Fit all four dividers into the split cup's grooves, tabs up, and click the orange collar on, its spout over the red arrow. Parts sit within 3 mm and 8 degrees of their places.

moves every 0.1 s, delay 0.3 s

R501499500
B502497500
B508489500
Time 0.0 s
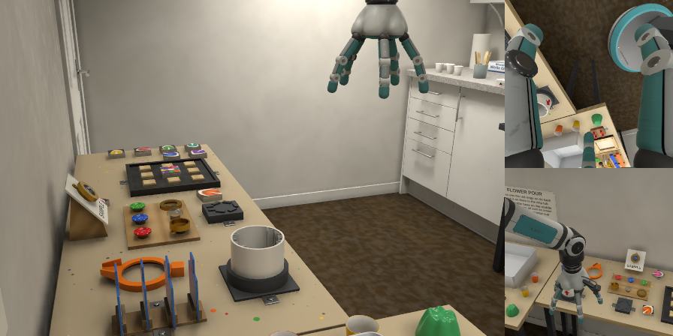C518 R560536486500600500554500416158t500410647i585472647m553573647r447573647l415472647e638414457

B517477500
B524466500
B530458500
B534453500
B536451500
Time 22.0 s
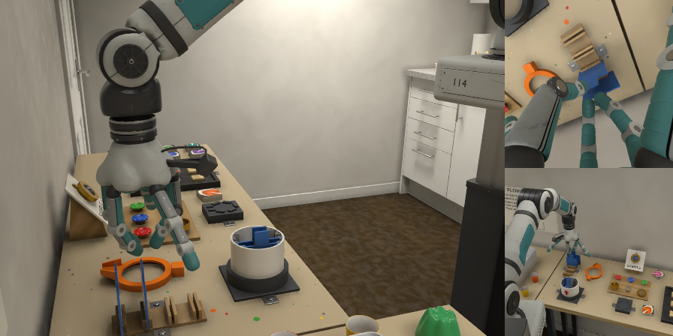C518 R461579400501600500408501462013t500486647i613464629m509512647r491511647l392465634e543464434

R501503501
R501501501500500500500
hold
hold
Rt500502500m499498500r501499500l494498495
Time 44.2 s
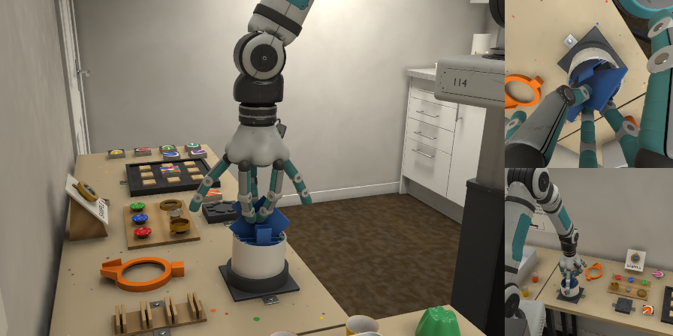C518 R501581432497600496521497402002t500493647i598468640m505508647r492507648l402468640e558434449

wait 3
R503500501t500503499m499497499r503498499
R503497501500500499500t500499500m500500501r500500501
R499495500500500497500m500501500r500501500
R493494499501501494500m500500499r500500499
R488493499501502492500t500500499m500501499r500501499
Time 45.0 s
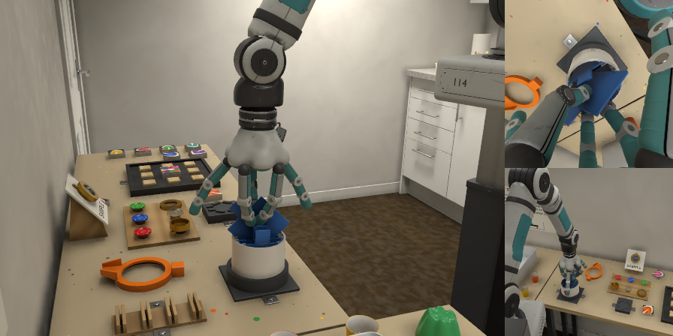C518 R501582432497600496521497402002t500493648i598468640m504508647r492507648l402468640e558434449

R486493498501503490500t500499499m501501499r499501499
R486492498501503489500t500495500i501500499m503503500r498504500l499500499
R487492498502502489500t500493499i508498495m503503499r499504499l492497495
R490494499501502492500t500495500i511497492m502502500r500503500l490497493
R494496500500501496500i511496492r501501500l490497493
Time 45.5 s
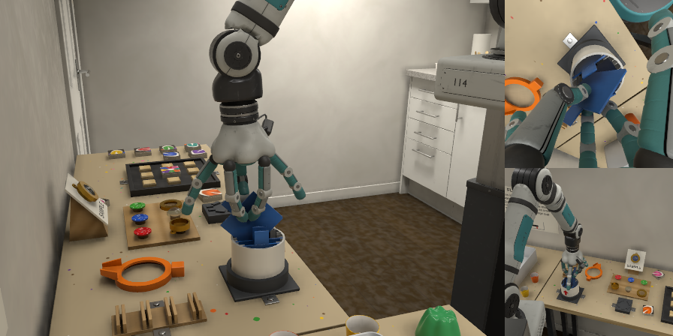C518 R497579431509600498518496402006t500491647i598468640m506510647r491509648l402468640e554438448

R497497501500500498500i508497493m501500500r501500500l492497493
Rl494498495
Ri502499498
Rl498499498
R501500500501501501500t500503500m499498500r502498500l499500499
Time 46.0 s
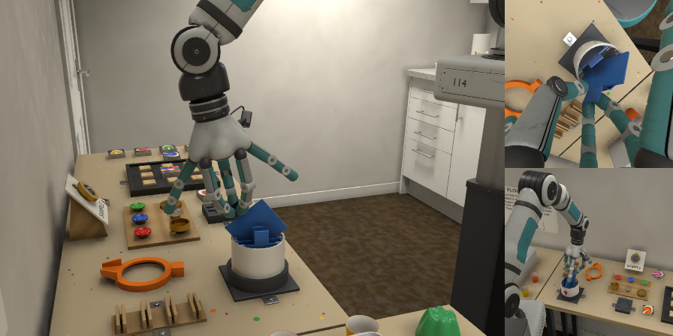C518 R492576430522598500515496401014t500485647i610464632m508512647r490512647l392465633e550444448

R503501499504504503500t500506500i503499497m497496500r504495500
R505501497506506504500
R504500498504504503500t500506499m497495499r504495499
R502500500502502502500t500506499m496495500r505494501
Rt500503500m495495502r505494501
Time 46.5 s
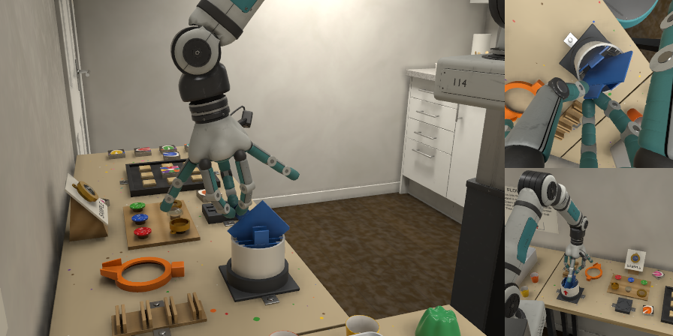C518 R492577430520598502513499401010t500487647i611464631m508511647r492511647l388463629e550444447

R501499501500500500500t500503498i501500499m497498498r503496497l501500501
R501497500t500505496i498501501m496496495r504495494l505501504
R501495500i496501503l506502505
R502490501i496501503l506502505
R503486501500500502500t500504498i498501501m497497497r504496496l506502505
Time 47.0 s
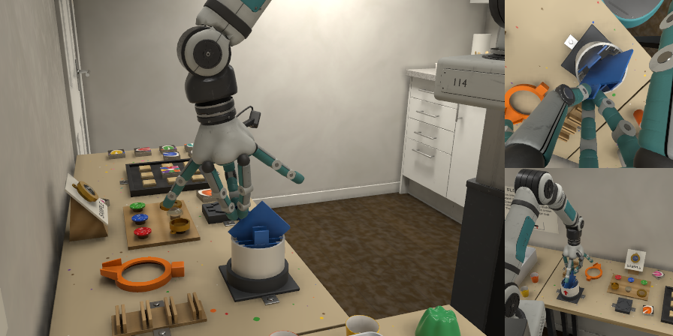C518 R493577429517598505508504400003t500491648i611464631m506507650r494507651l387464629e551443446

R505482501499499506500l506502504
R506480501498498509500i502500498l506502504
R508481502498498512500l506502504
R508484502498498514500
R508488502497498515500
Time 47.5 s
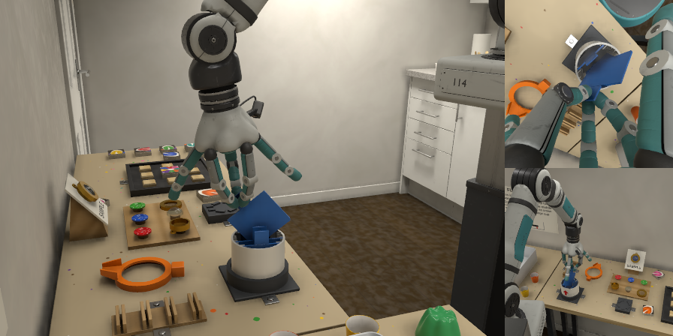C518 R494572429513599504509503400003t500493646i601467639m507508647r494508648l396466636e556437447

R508491503495497515500
R507495504494497515500
R507498504495497515500
R508500503496497515500
R508501502496498514500
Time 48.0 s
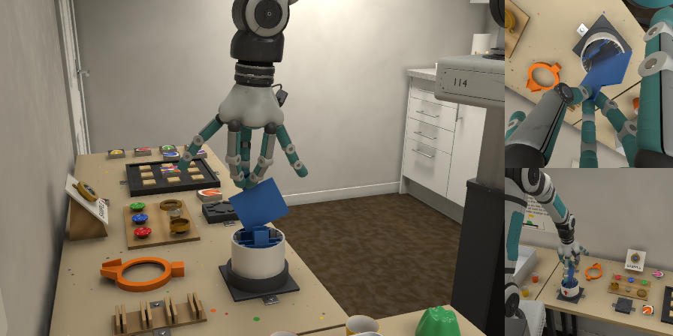C518 R497564430487599498513500401003t500493646i600468640m507508647r494508648l402468640e569424450

R507502501497499513500
R507503503500499511500
R507503504501499509500
R506503502501500509500
R506503500501500508500
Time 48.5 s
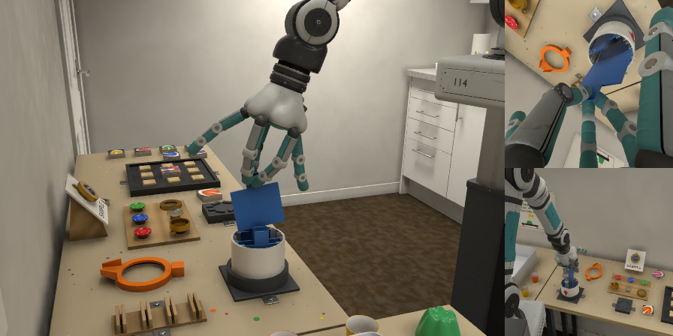C518 R500564431462592489518496402003t500493646i600468640m507508647r494508648l402468640e575420452

R505502500501500506500
hold
hold
hold
R501500501i504498497m496496497r503496497l501500501
